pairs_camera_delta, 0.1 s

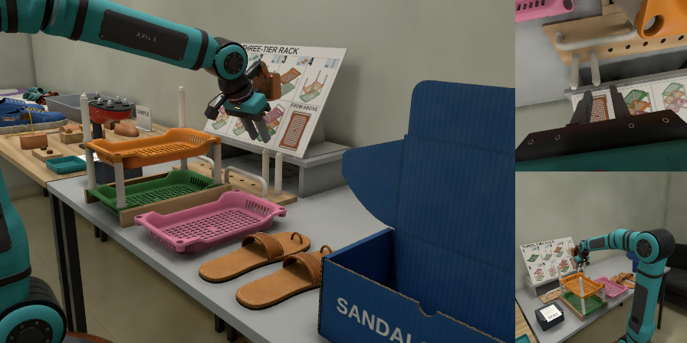R 5 -89 1180, 35 71 61, -71 -22 67, 32. Base. Camera 1195, 1 -96 -29

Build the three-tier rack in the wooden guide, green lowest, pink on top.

position x=+9 y=+9 z=+1 rotation rx=-0.2 ry=+0.4 rz=-0.2 | base forward=+0 left=+0 turn_left=+0.0
